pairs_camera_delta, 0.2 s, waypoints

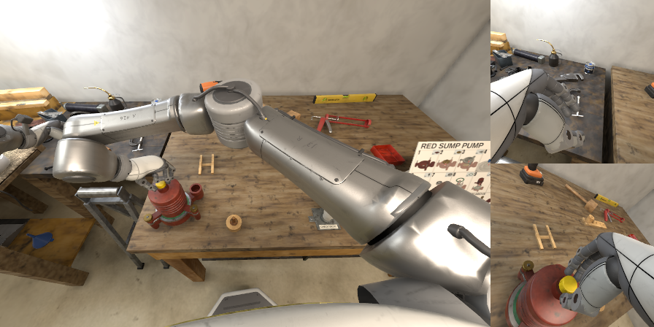R -276 63 580, 0 66 75, 65 -57 50, 28, tips 15 28 134, 26 73 135, 6 72 135, -11 46 60. L -592 -93 668, 54 24 81, 54 63 -55, 31, tips 15 -27 134, 25 -74 135, 7 -74 135, -11 -44 71. Base. Camera 688, 0 -65 -76

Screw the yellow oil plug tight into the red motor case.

R: position x=-1 y=+0 z=+0 rotation rx=+0.5 ry=-0.9 rz=-1.2 grip=+2 thumb thumb_x=+0 thumb_y=+0 thumb_z=+0 index index_x=+0 index_y=+0 index_z=+0 middle middle_x=+0 middle_y=+2 middle_z=+0 ring ring_x=+0 ring_y=-1 ring_z=+6 | L: position x=+0 y=+0 z=+0 thumb thumb_x=+0 thumb_y=+0 thumb_z=+0 index index_x=+0 index_y=+0 index_z=+0 middle middle_x=+1 middle_y=+0 middle_z=+0 ring ring_x=+0 ring_y=+0 ring_z=-1 | base forward=+0 left=+0 turn_left=+0.0
